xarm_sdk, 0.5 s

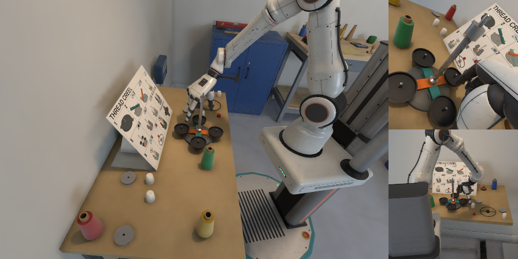R 420 -301 78, 0 0 -100, 88 47 0, 99, tips 22 -16 175, 22 148 176, 9 62 106, -14 57 93, -31 55 85. Base. Camera 634 458 666, -18 -72 -66, -98 18 8
arm.set_servo_cartesian([420.1, -300.9, 78.0, 179.9, 0.0, 118.1])
arm.set_gripper_position(619)
arm.move_thumb(21.6, -15.6, 175.2)
arm.move_index(21.8, 148.2, 176.2)
arm.move_middle(8.5, 61.8, 106.0)
arm.move_ring(-13.8, 57.2, 93.4)
arm.move_little(-30.5, 55.1, 84.7)
base.move(0.0, 0.0, 0.0)

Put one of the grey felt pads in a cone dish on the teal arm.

arm.set_servo_cartesian([408.4, -354.7, 87.1, 179.9, 0.1, 119.4])
arm.set_gripper_position(451)
arm.move_thumb(21.5, 0.9, 176.7)
arm.move_index(21.8, 126.7, 178.1)
arm.move_middle(8.5, 62.0, 106.1)
arm.move_ring(-13.8, 57.9, 92.7)
arm.move_little(-29.9, 55.2, 84.4)
base.move(0.1, 0.0, 0.0)
